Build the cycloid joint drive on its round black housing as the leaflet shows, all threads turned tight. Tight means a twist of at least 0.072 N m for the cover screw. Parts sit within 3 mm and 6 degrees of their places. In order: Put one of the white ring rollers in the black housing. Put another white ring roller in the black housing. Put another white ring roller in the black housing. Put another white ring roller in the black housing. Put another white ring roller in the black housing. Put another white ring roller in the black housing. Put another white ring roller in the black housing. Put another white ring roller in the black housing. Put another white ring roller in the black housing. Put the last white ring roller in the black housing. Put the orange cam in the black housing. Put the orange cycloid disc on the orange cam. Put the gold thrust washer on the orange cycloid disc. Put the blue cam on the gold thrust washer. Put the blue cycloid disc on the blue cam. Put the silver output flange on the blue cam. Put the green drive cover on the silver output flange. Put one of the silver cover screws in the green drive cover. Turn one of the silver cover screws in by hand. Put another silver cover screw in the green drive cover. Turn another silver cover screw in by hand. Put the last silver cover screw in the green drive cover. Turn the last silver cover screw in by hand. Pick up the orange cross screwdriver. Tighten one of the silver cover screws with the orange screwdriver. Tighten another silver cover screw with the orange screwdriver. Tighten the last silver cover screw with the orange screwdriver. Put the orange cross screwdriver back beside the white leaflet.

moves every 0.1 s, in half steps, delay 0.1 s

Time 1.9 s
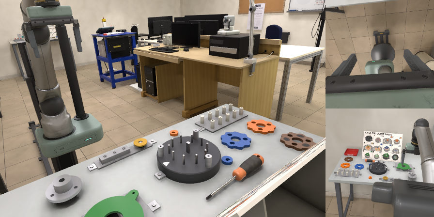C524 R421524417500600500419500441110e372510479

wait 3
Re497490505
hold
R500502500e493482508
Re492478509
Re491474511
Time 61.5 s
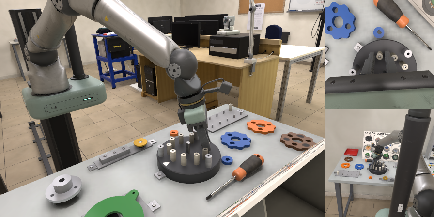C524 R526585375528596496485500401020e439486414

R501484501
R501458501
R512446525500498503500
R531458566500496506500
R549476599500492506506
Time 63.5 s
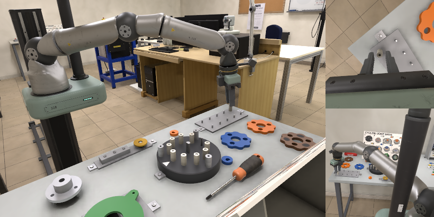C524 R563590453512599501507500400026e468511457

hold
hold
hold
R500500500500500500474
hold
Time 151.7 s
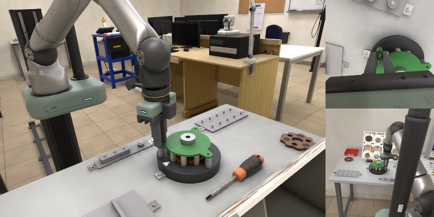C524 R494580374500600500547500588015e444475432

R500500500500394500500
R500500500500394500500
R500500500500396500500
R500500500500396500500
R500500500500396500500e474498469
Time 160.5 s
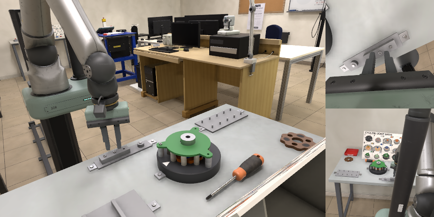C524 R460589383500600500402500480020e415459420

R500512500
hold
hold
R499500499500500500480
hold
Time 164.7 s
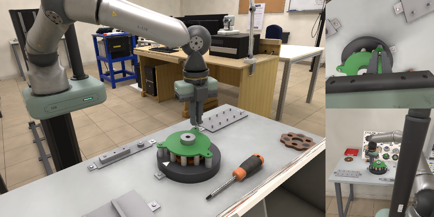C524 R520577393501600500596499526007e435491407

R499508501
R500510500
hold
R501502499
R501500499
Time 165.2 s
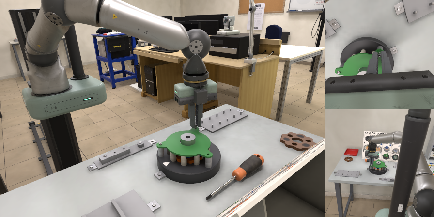C524 R520578393500600500597500526007e435492407

hold
R500506500e500508494
R500510500
R500510500
R499504501
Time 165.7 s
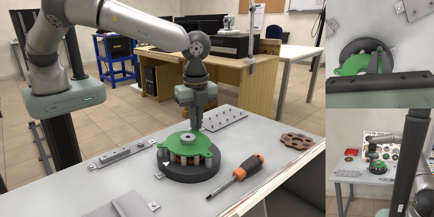C524 R521580392501600500597499526007e435493406

hold
hold
R499502501501544501500
R499502501501590501500
R499502501500606503500
R499502501500608503500
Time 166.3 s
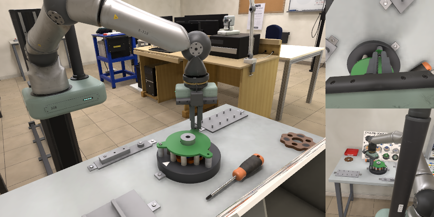C524 R521580392500600500599500483007e436491408

R499502501500608500500
R499502501500606500500e507488515
R499502501501606501500
R500502500501608501500
R500502500500608500500
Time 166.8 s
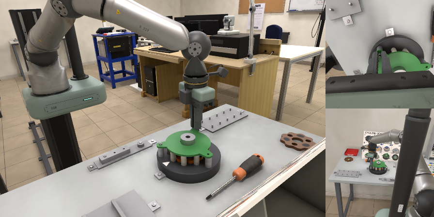C524 R521580393500600500527500404007e439487414

R500502500499606501500
R500502500501606501500
R500502500500606500500
R500502500500608500500
R500502500500608500500e510494518
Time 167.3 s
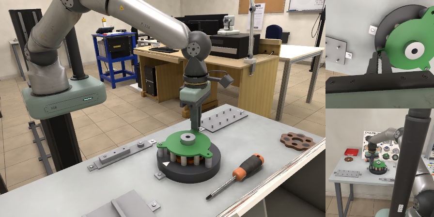C524 R521580393500600500432500426007e443484421

R500502500500606500500
R500502500500606500500
R500502500499606501500
R500502500500606500500
R499502499500608500500
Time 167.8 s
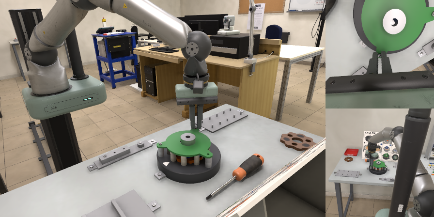C524 R521580393500600500400500508007e446483426

R499502499500608500500
R499502499500606500500
R499502499499606501500
R497502500500606503500e512502520
R497502500500608500500
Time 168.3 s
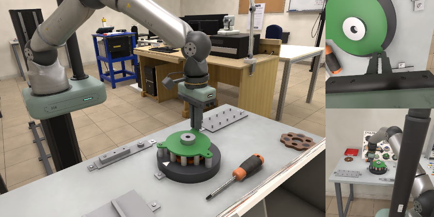C524 R521580393500600500464500593007e450482434

R497502500500608500500
R497502500500602503500
R497502500500580503500
R497502500500556500500e513506524
R497502500500546500500e522512538
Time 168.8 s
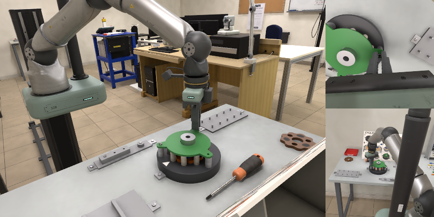C524 R521580393500600500541500591007e453483439

R497504500500544503500e537530560
R497504500500538503500e544542573
R499502501499522501500e529532550
hold
hold
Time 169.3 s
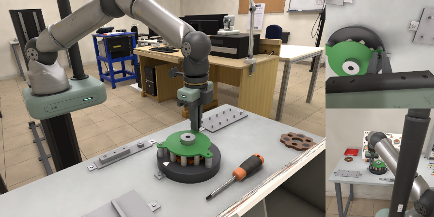C524 R521580393501600500567500574007e461489453

hold
R497502500501498501510
R499502501501498501508
R500502500
hold
R500498500500490500500
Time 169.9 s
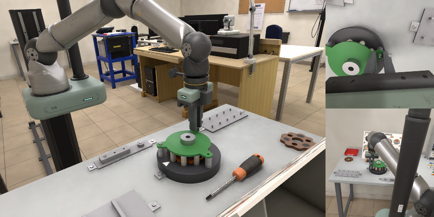C524 R520580393500600500567500575015e461490452

R500498500499452499500
R500500500499412499500
R500500500500396500500
R500500500500394500500
R500500500500394500500
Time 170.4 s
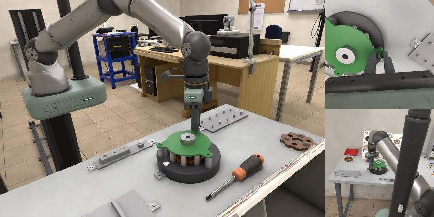C524 R520580393500600500517500598015e459487450

R499500499500396500500
R500500500500394500500
R500500500500394500500
R500500500500394500500e493494482
R500500500500396500500
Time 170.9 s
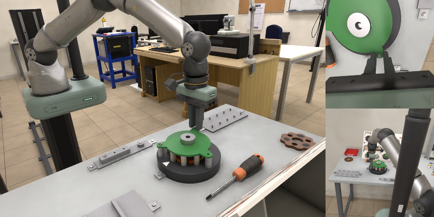C524 R520580393500600500426500567015e455484443

R501500501500394500500
R500500500501394501500
R500500500500394500500
R500500500500396500500
R499498499500396500500
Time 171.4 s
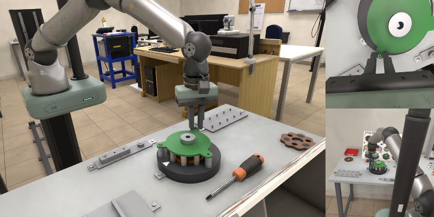C524 R521580393500600500404500473015e452483437

R500500500500394500500
R500500500500394500500
R500502500500394500500
R500502500500394500500
R500500500500396500500
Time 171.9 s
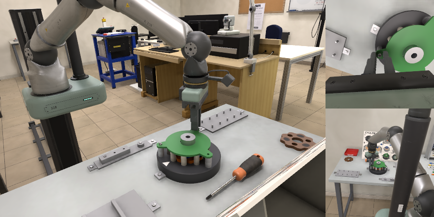C524 R520580393500600500481500402015e447482429

R500500500500396500500
R500500500500394500500
R500500500500394500500
R500500500500404500500
R500500500500444500500
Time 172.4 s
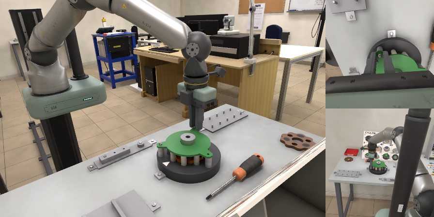C524 R521580393500600500566500424015e445483424

R500500500500482500500
hold
R500500500500502500485
hold
R500500500500500500500
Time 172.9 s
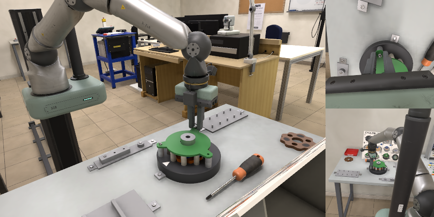C524 R521580393500600500582500443008e444484422

hold
R500500500500510500500
R499500501500550500500
R499500501500588500500
R499500501500602500500
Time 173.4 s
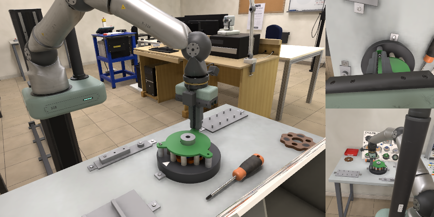C524 R521580393500600500572500431008e444483423

R500500500500604500500
R500500500501606501500
R500500500501606501500
R500500500500606500500
R500500500500606500500
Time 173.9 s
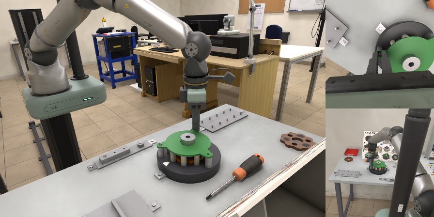C524 R521580393500600500481500402008e448482430

R500500500500606500500
R500500500499604501500
R500500500499604501500
R500500500500606500500
R499500499500606500500
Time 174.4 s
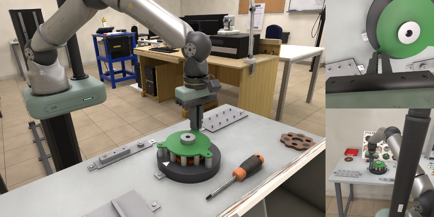C524 R521580393500600500407500464008e451483436

R499500499500606500500
R499498499500606500500
R499498499500604500500
R499498499499604501500
R499498499499606501500e518512531
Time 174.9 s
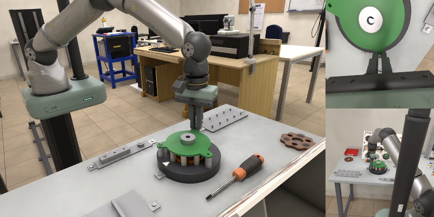C524 R521580393500600501426500567008e456484444

R497498500500606500500
R497498500500606500500
R497498500499606501500
R497498500500606503500
R497498500500606503500
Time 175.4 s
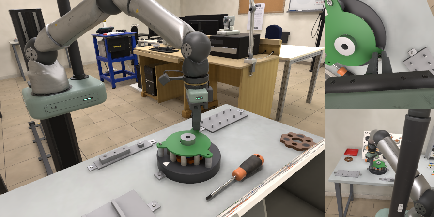C524 R521580393501600500507500600008e459487449

R497498500499594501500
R499498501500556500500
hold
hold
R497498500499500501510
